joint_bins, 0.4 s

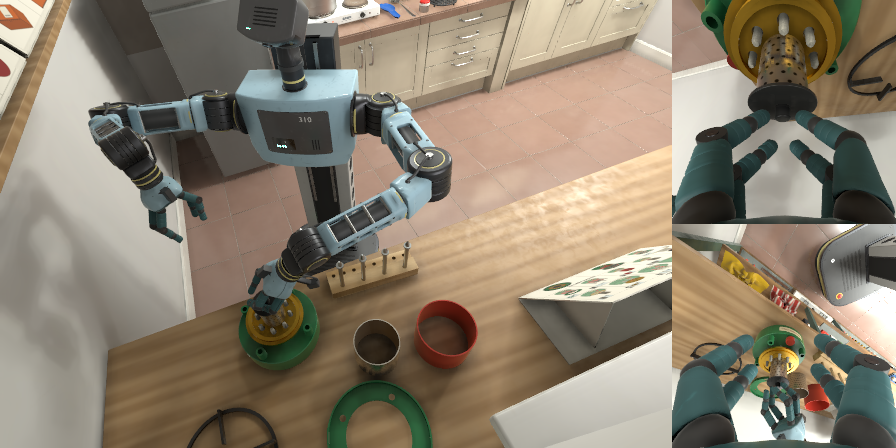R joints 110 63 -87 112 -70 93 77, 436 -210 1024, 10 21 -97, -91 42 0, 61, tips 18 -38 131, 19 39 131, -19 38 131, -19 -38 131. L joints 96 31 -98 85 -65 50 59, 560 -9 931, 16 -63 -76, 97 24 0, 25, tips 18 19 131, 19 -22 131, -19 -15 131, -19 14 131. Torso joints 607. Base. Camera 886 290 1650, -60 -17 -78, -16 98 -9

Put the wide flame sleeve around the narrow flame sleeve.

128 128 128 128 128 128 128 139 128 128 128 128 128 128 128 128 128 128 128 128 132 128 130 128 130 133 130 55 128 128 128 128 131 128 128 128 128 128 129 128 128 128 128 128
